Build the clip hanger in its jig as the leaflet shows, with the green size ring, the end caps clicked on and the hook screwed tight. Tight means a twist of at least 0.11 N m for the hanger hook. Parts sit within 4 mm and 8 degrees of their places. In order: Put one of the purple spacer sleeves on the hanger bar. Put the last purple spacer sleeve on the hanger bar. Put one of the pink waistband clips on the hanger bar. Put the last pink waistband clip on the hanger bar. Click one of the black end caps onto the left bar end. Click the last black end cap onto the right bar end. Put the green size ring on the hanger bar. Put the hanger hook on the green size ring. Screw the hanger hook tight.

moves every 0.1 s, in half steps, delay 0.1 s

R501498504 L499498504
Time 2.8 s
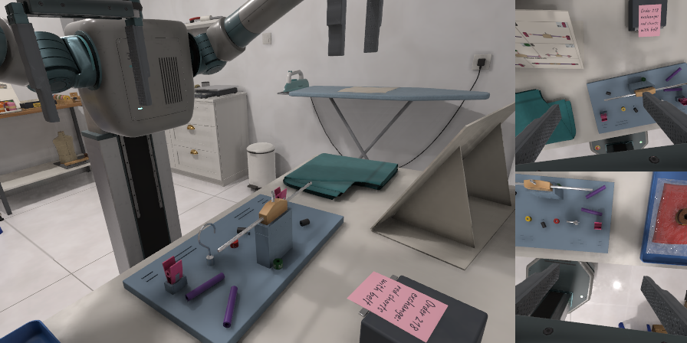C521 R442513371500600500435500424128e364460339 L542498399500600500435500424128e540446483

R504506497500504500500 L504498515
R513520490500508500500 L511498533
R528542475500518500500 L525498565
R544564461500530500500 L536498600
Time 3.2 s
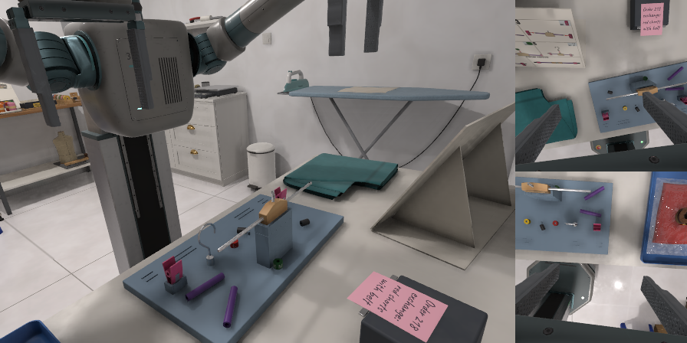C521 R443516369500600500433500426128e365460339 L544498402500600500435500424128e541446485

R560584444498544500500 L547498630
R570598432498556500500e548534486 L552498650e546506638
R579608425498564498500e557536487 L556498659e540508648
R580610420498568498460e563538488 L556498663e532514649
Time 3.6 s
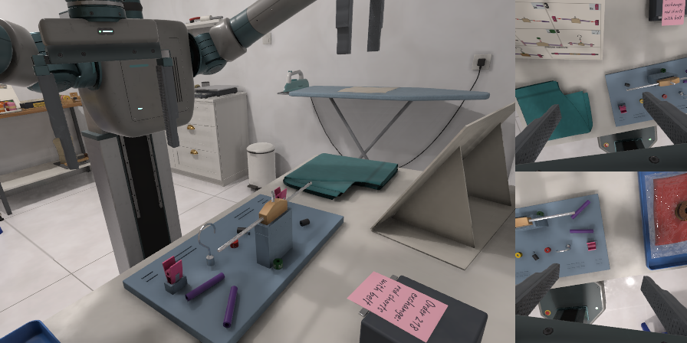C521 R453530359499600501416500446128e371466336 L552498423501600500435500424128e549446504

R583614426498568498460e573542488 L557498665e526522648
R585620434498566498460e580546491 L557498665e519528645
R584624454498558498460e586550494 L556498659e510530636
R583626477498548498460e591554498 L552500650e503532623
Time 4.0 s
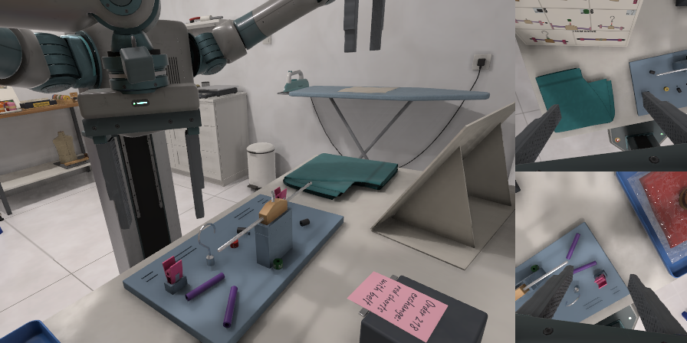C521 R467550346499600501402499482071e382472334 L562498450500600499435500424128e555449530

R577624498498538498467e589556502 L545500631e498530604
R568618509497528496500 L535498606
R553606514497520496500 L524498575
R539590514 L514498548
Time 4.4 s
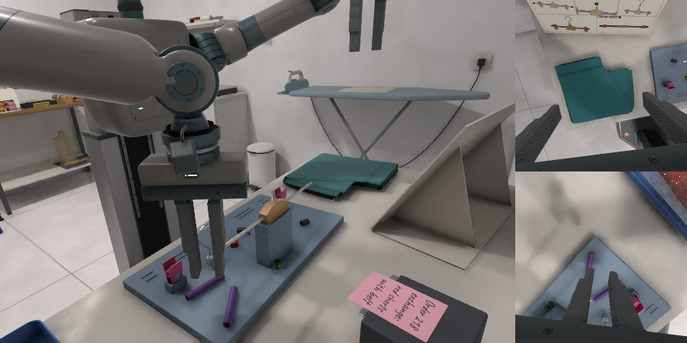C521 R480571345499600500400499504023e397481334 L571499471500600499435499424128e555454551

R524568510 L506496527
R513548506
R505528505
L498498502
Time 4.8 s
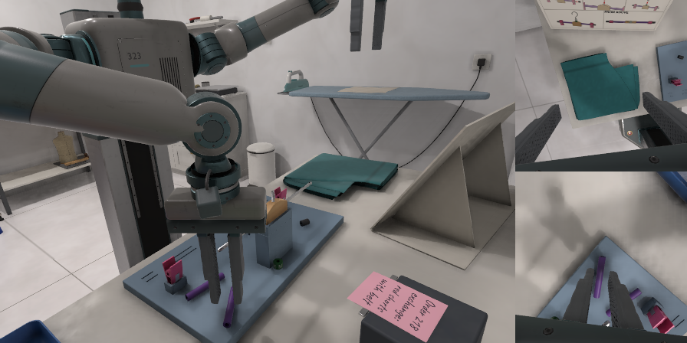C521 R484583347500600500400500508023e404489335 L572498476500600500435500424128e554456556

hold
hold
R498498500
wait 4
L496496501
R496496501 L494496501
hold
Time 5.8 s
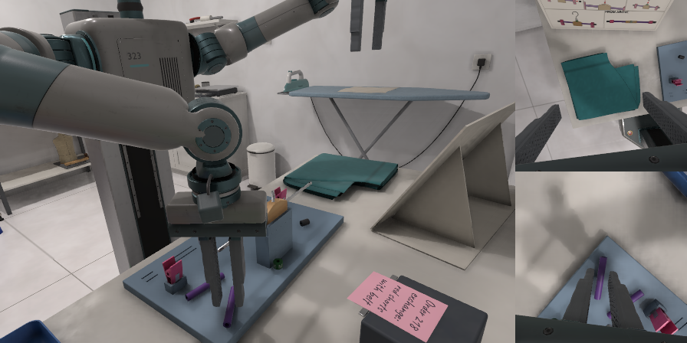C521 R485584347500600500400500507023e404490335 L572498476500600500435500424128e554456556

hold
hold
R498500502
R498512502
R498526502
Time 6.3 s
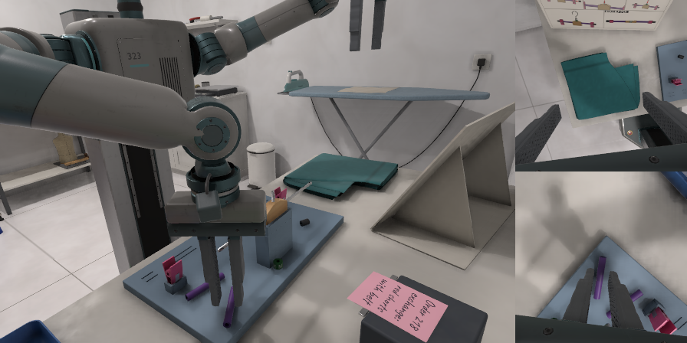C521 R484584347500600500400500508023e404489335 L572498476500600500435500424128e554456556

R498530500
R500526500500500500500
R500516500
hold
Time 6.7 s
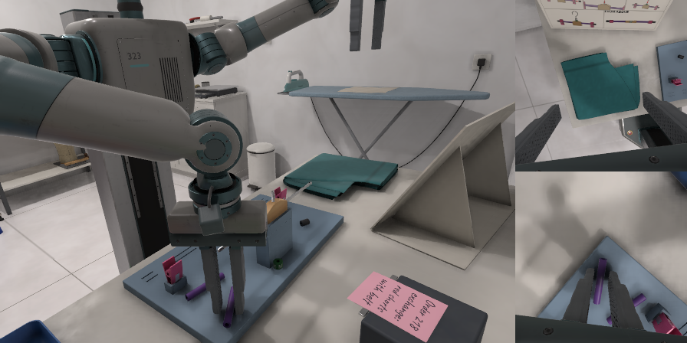C521 R484588347500600500400500507023e405492335 L572498476500600500435500424128e554456556

hold
hold
R498498500500500500477
hold
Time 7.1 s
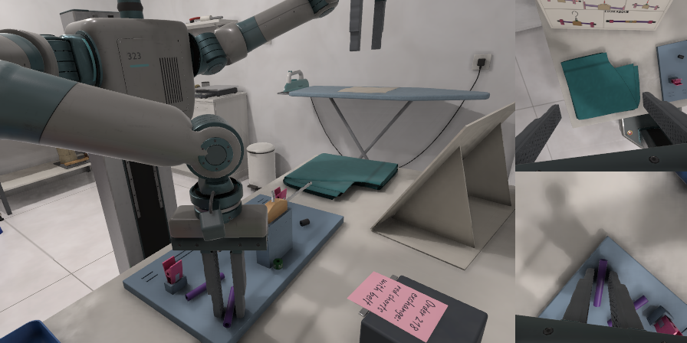C521 R484590347500600500400500507023e405493335 L572498476500600500435500424128e554456556

hold
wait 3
R491484497500506500500
R483470495500514500500e488478498
R466452487500526500500
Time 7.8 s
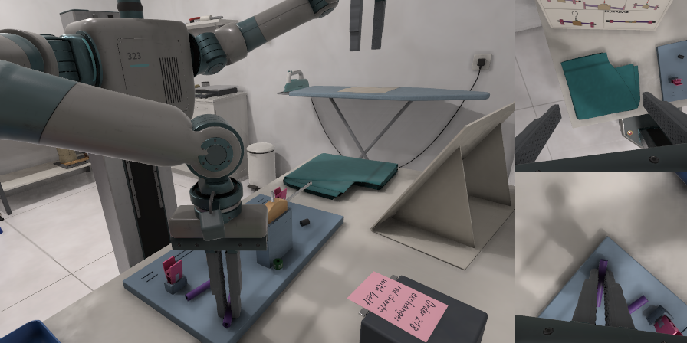C521 R484589347500600500400500508010e405492335 L572498476500600500435500424128e554456556

R450440480500540500500
R442432467500548500500
R441430459500550500500
R451434461500546500500
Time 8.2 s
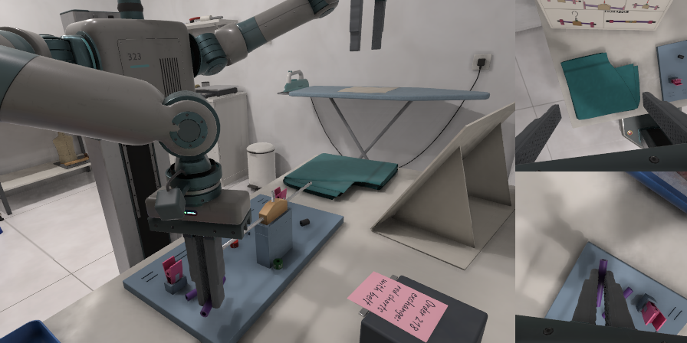C521 R477580344500600500404500528010e396487333 L572498476500600500435500424128e554456556

R468440475500542502500
R489446496500536502500
R506454513500530502500
R516468522500520500500
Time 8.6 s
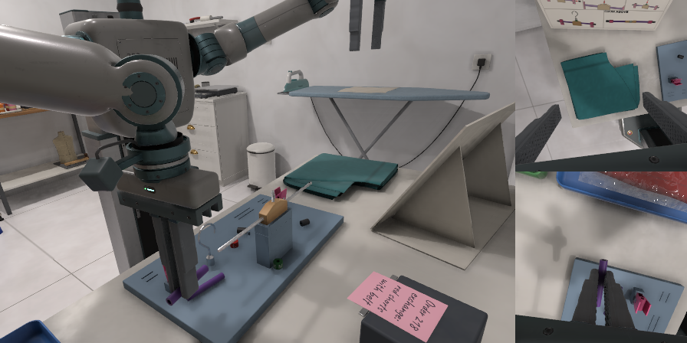C521 R471570339500600500414500552010e388482333 L572498476500600500435500424128e554456556

R514482522
R508492515500504500500
hold
hold
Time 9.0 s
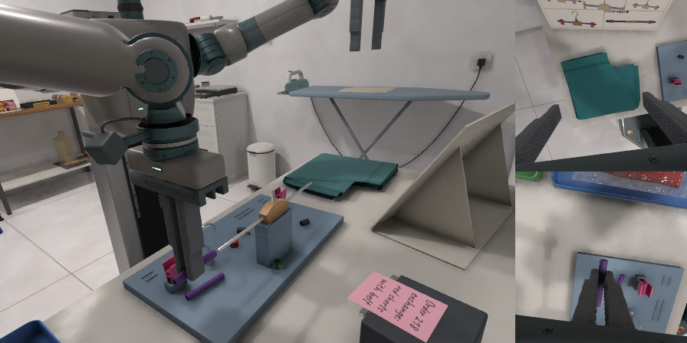C521 R474566342499600500419500559010e391480333 L572498476500600500435500424128e554456555

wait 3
R502500502500500498500
R505500505
R506500509
R506498511
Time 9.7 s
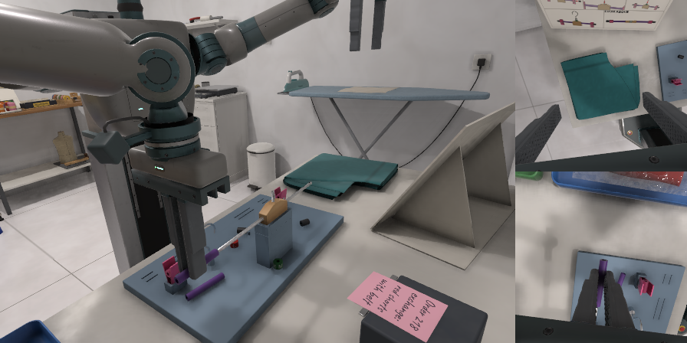C521 R474566342500600500420500559010e391480333 L572498476500600500435500424128e554456555

R506498511
R504498510
hold
hold
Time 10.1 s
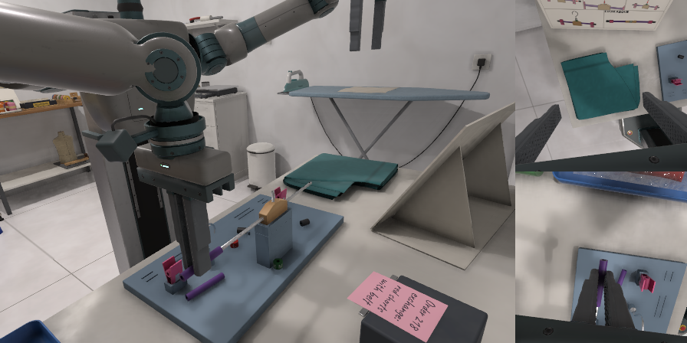C521 R476566344500600500420500559010e392480334 L572498476500600500435500424128e554456556

hold
R508498515
R521498531e535490507
R534498549
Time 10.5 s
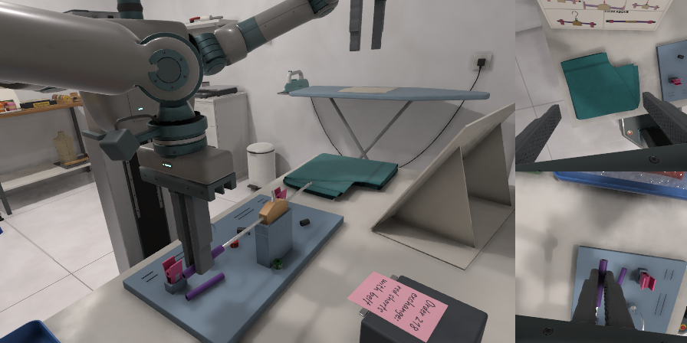C521 R476566345500600500420500560010e393480334 L572498476500600500435500424128e554456555

R542498562
R548498569
R548498571
R545498566
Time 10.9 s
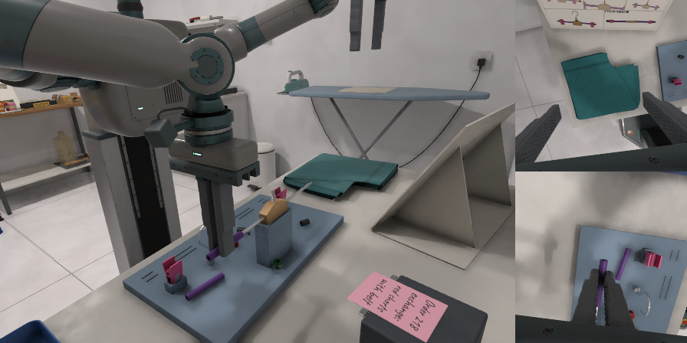C521 R484566355500600500420500559010e402478335 L572498476500600500435500424128e554456556

R540498558
R529498544
R519498531
R509498517
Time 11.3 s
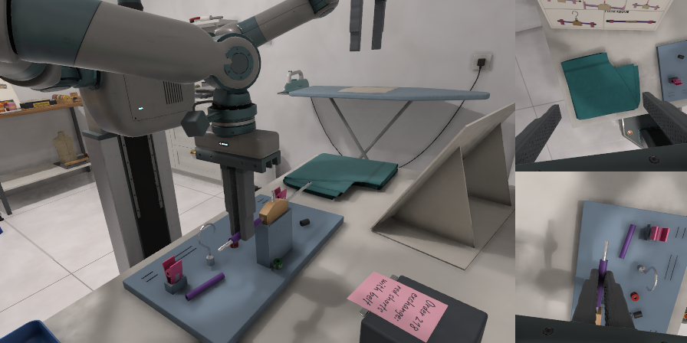C521 R491566365500600500420500559010e412478338 L572498476500600500435500424128e554456556

hold
hold
hold
R498498500500502500510
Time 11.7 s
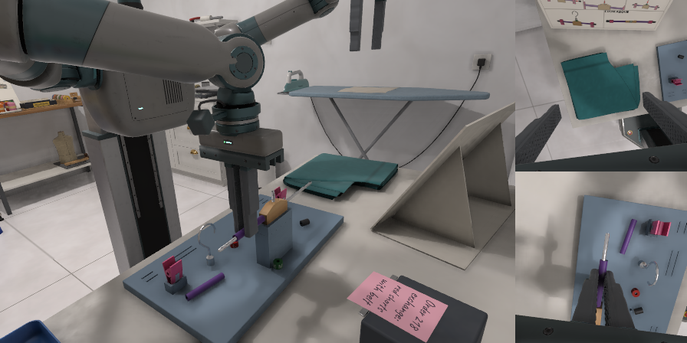C521 R492566366500600500420500559010e413478338 L572498476500600500435500424128e554456556

hold
R498496500
R496484499
R494468499
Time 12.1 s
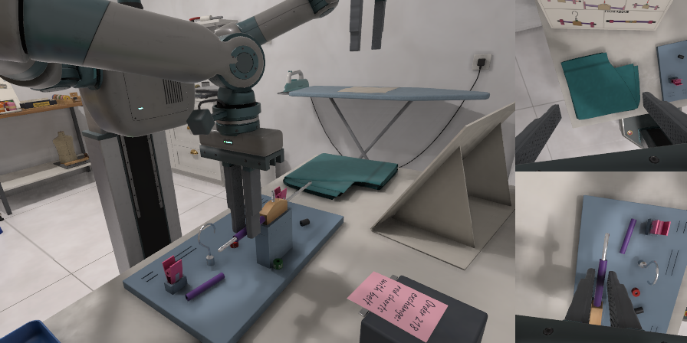C521 R492566366500600500420500560020e414478339 L572498476500600500435500424128e554456556

R487448494498502500500e488468502
R476438492496506503500
R453448487495512505500
R435474488493518507503
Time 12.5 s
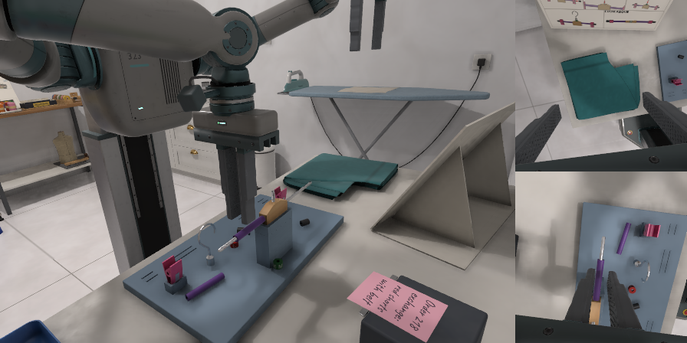C521 R490557365499600499421500562020e411474339 L572498476500600500435500424128e554456556

R423516486493520507500
R423556486493520507500
R439592487495514505500
R460612490e498554490
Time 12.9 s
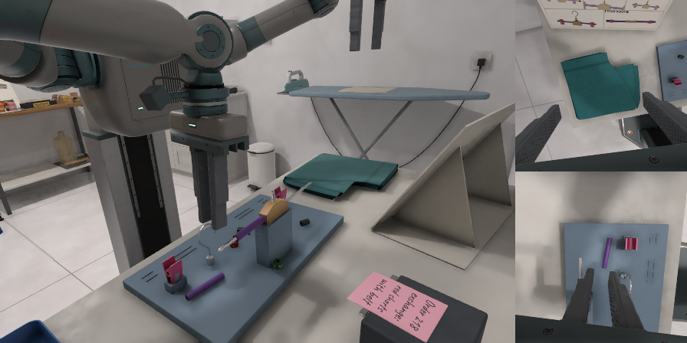C521 R477561363495600495429500570023e404473337 L572498476500600500435500424128e554456556

R477612494498504502500
R487596496
R491570497
R493546497
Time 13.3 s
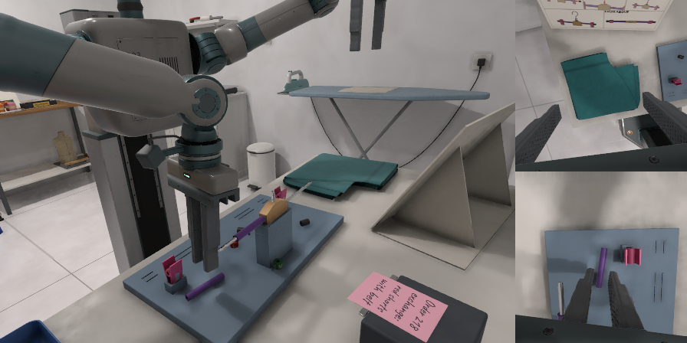C521 R474579361494600494431500572023e404481335 L572498476500600500435500424128e554456556

R496524499
hold
hold
hold
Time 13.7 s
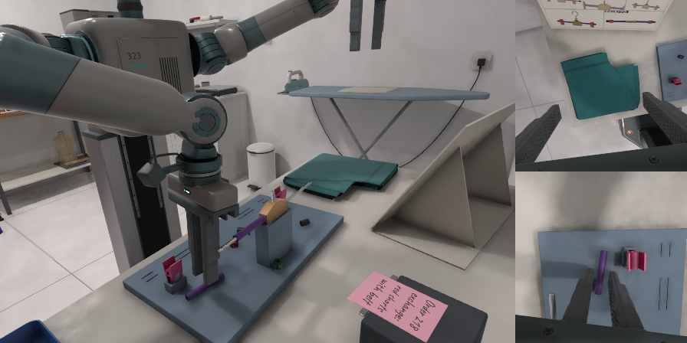C521 R473584361494600494431500572023e404485335 L572498476500600500435500424128e554456556

hold
R498512500
R498524498
R496530499500498500500
R498526498
hold
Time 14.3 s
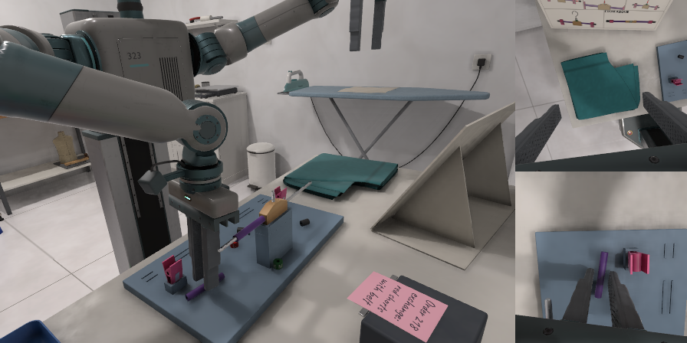C521 R473587361494600494430500572023e404487335 L572498476500600500435500424128e554456556

R498506500
hold
R498500500500500500477
hold
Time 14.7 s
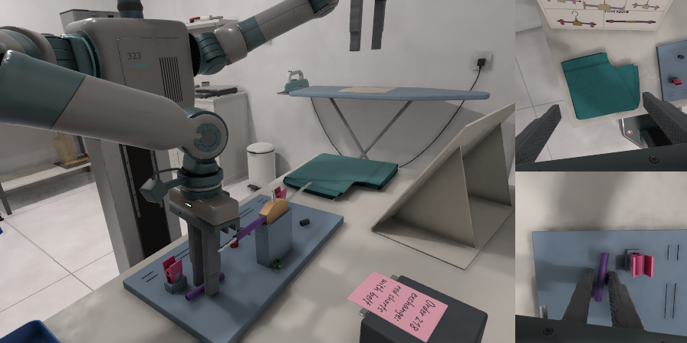C521 R473589361494600494430500571023e405488335 L572498476500600500435500424128e554456556

hold
hold
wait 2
R500480502
R501460504500502498500
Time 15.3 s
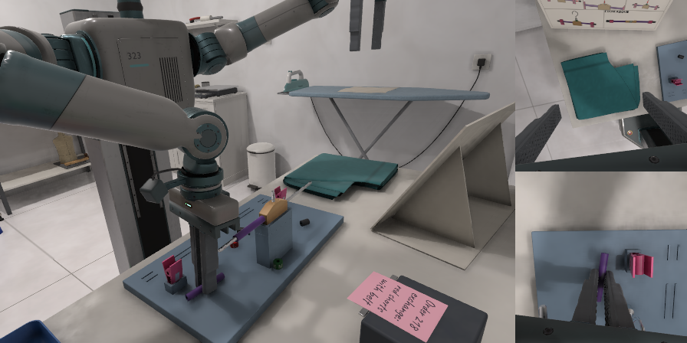C521 R473589361493600494430500571010e405489335 L572498476500600500435500424128e554456556

R504440510500510498500e505464505
R506430515500522500500
R512416524500546502500
R516406534500568502500
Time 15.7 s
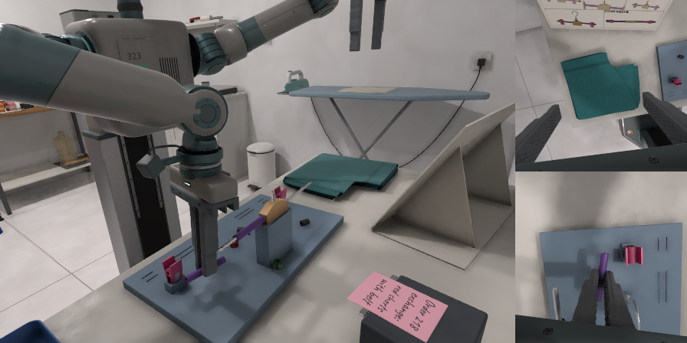C521 R474580362494600494436500577010e404483335 L572498476500600500435500424128e554456556

R523400543500588500500
R530400550500600500500e536444521
R540408560500606500500e547440527
R552418571500608500500
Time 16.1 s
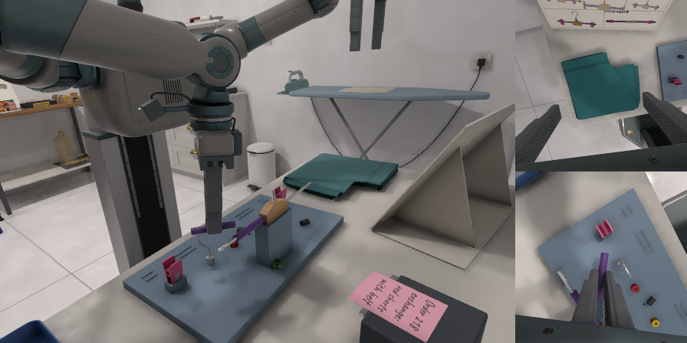C521 R479563370492600498483500599010e408475337 L572498476500600500435500424128e554456556

R566430581500608500500
R575440589500610500500
R586450596502610500500
R593458601500610500500e595458564
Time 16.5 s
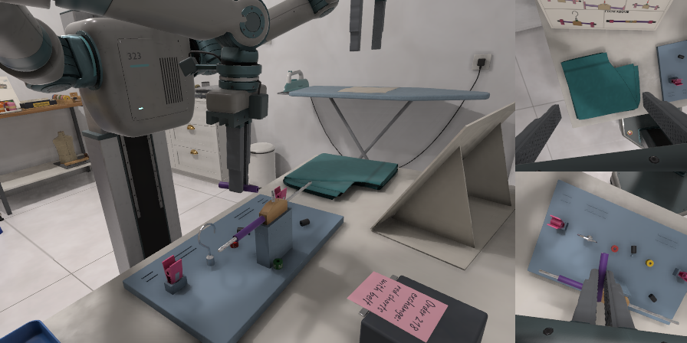C521 R491551383492600503546501589010e419465344 L572498476500600500435500424128e554456556

R598470604500608500500e598460571
R599482602500608498500
R599500600500610498500
R596518594500610498500
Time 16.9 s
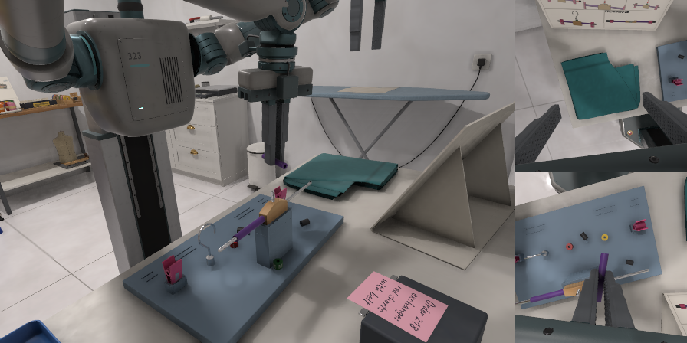C521 R508547401495600507590501543010e436458355 L572498476500600500435500424128e554456556

R591540587500608498500
R585558578500604498500
R573568565500592498500
R561568553500580498500
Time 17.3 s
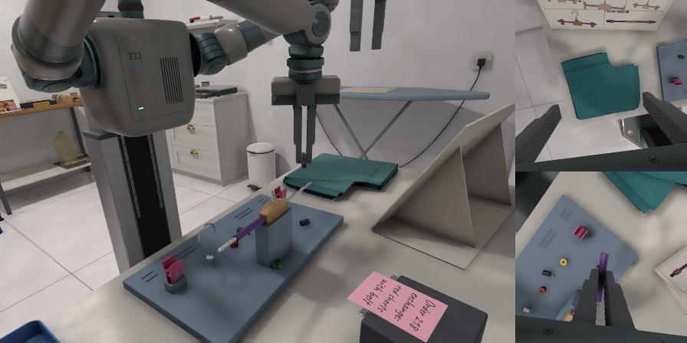C521 R524554415500600508598501482010e452457369 L572498476500600500435500424128e554456555

R545558539500566498500
R530546526500552498500
R516530512500536498500
R506520501500522498500
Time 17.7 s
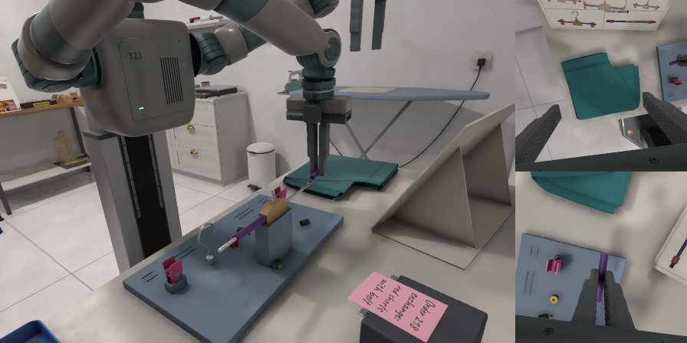C521 R532563421503600507586501449010e461461378 L572498476500600500435500424128e554456555

hold
hold
hold
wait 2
R496498499
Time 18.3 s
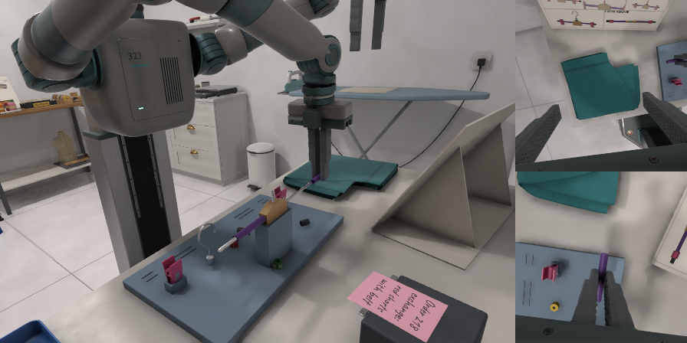C521 R533566421504600507581500441010e463462379 L572498476500600500435500424128e554456555

R493498497500500498500
R491498495
R489498494
R489498492
R490498489
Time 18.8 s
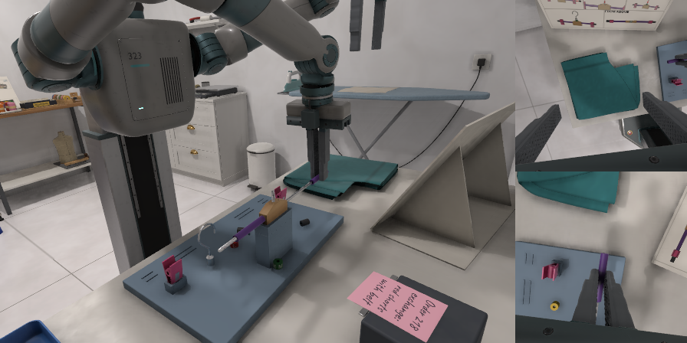C521 R532566421505600507581500441010e462461378 L572498476500600500435500424128e554456555

R492498489
R493498493
hold
hold
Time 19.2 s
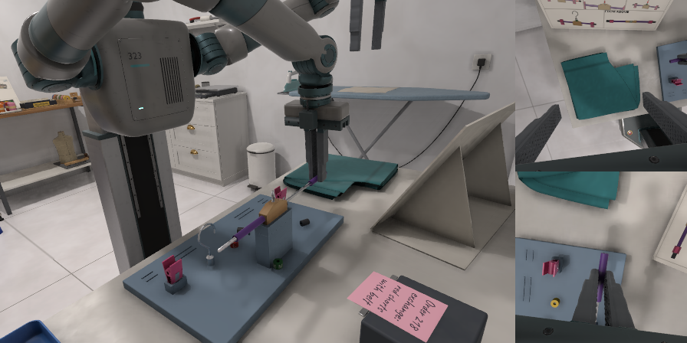C521 R531566419505600507581500441010e461461377 L572498476500600500435500424128e554456555

hold
hold
R488498486
R477498471
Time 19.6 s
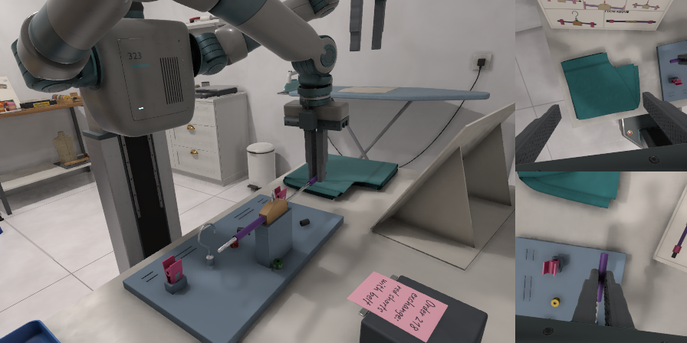C521 R531566419505600507581500441010e461461377 L572498476500600500435500424128e554456555

R462498451
R454498439
R449498431
R448498429
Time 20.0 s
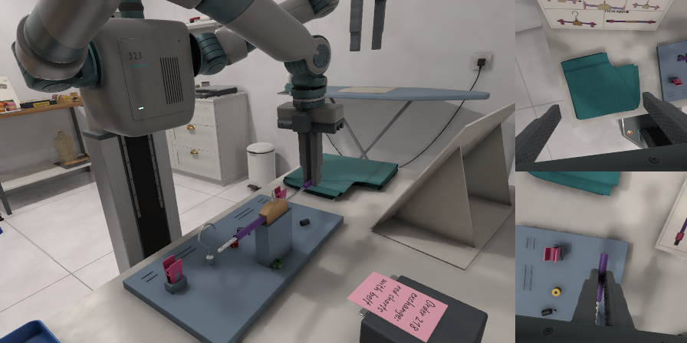C521 R526566413505600507581500441010e455459371 L572498476500600500435500424128e554456555

R449498435
R454498442
R467498457
R477498469
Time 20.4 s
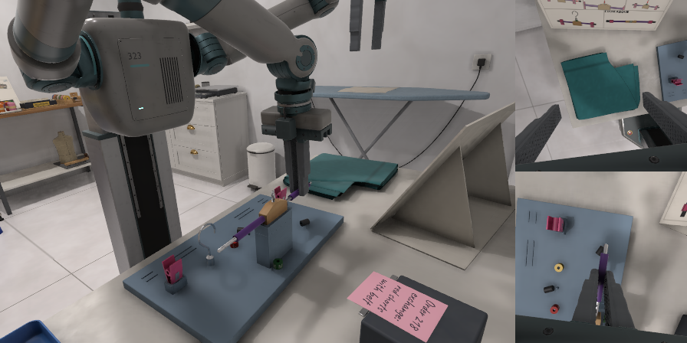C521 R518566401505600507581500441010e446458363 L572498476500600500435500424128e554456556

R487498484
hold
hold
hold
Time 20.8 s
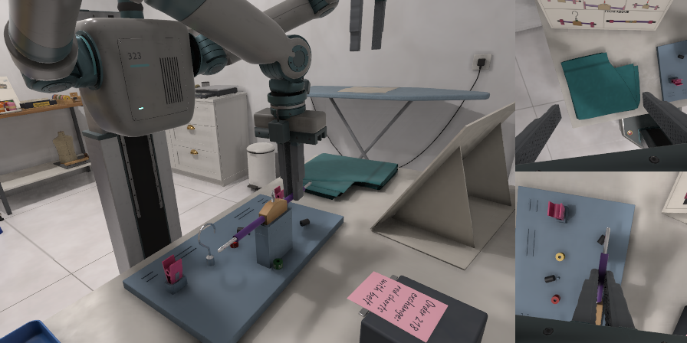C521 R515566398505600507581500441010e443458360 L572498476500600500435500424128e554456556

R496498501500500500510
hold
R496496499
R493486495500492500500
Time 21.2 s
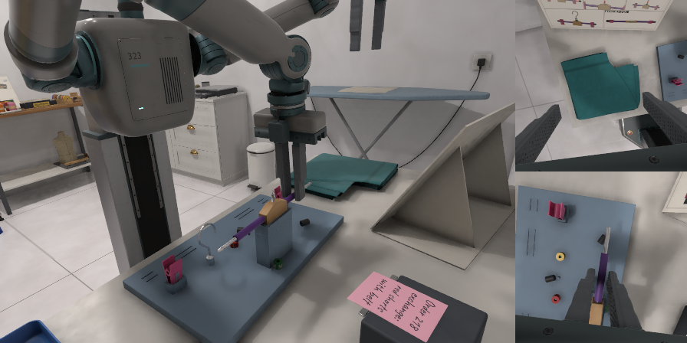C521 R515566398505600507581500441020e443458360 L572498476500600500435500424128e554456556

R486472490500478500500
R474456480500456500500
R461444472500434500500e457490472
R449438461498414500500
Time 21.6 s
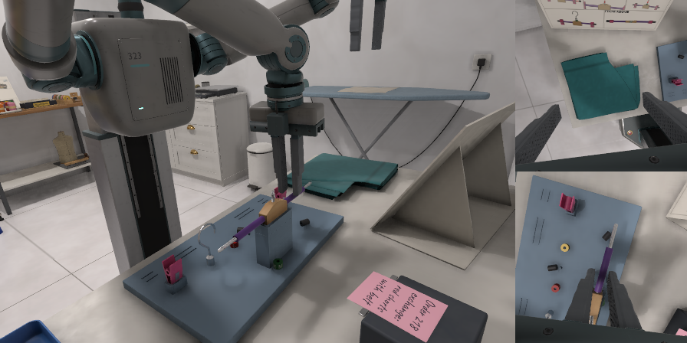C521 R512561395504600507589500455020e440457359 L572498476500600500435500424128e554456556

R440440457498400500515
R434448452496392501500
R429456450496390501500
R425466449498388500500
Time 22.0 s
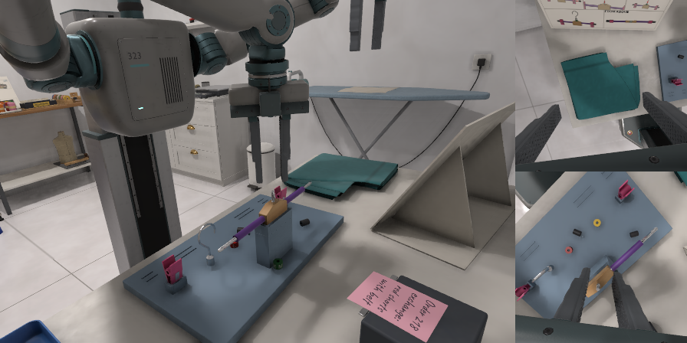C521 R502551388500600506599500512035e430456352 L572498476500600500435500424128e554456556

R423476449498388498500
R419484450498388498500e427516461
R417490450498390498500e423516464
R415496451498390498500e422520466
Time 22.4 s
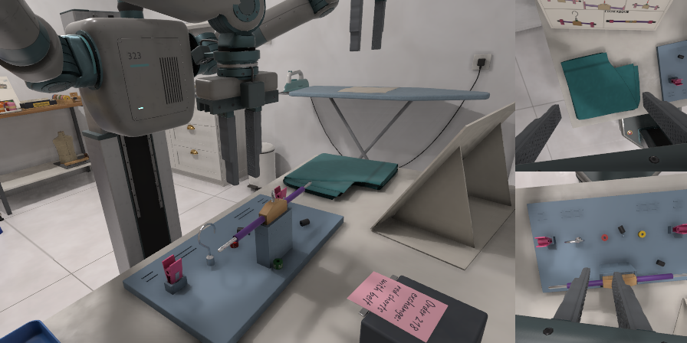C521 R489547380497600504571499571035e417458345 L572498476500600500435500424128e554456556

R417504450498388498500e420526466
R417514452498388498500e420534468
R422526456500388498500e422540470
R425546461500390498500e427550471
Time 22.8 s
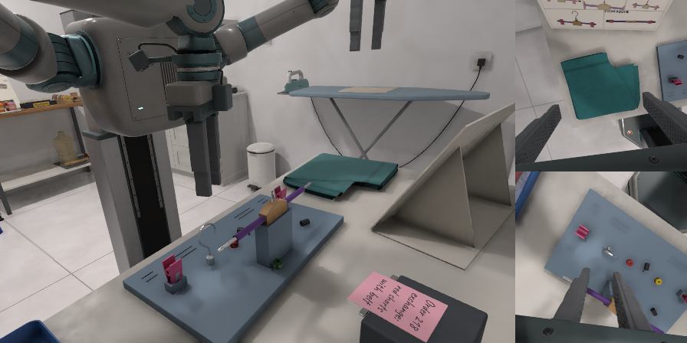C521 R476548371497600500513500599035e402462340 L572498476500600500435500424128e554456556

R430564469500390498500e433556474
R441584475502398498500e446560478
R450592482502408498500
R463586486502424498500
